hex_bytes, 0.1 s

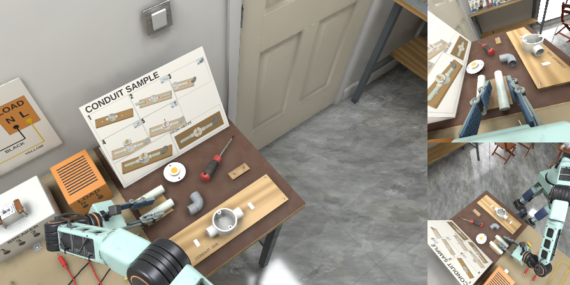R -208 1032 438, 67 58 47, 58 0 -82, 42. Camera 1082, -2 84 55, 100 2 0

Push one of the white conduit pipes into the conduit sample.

7CE80581D800800800B2E
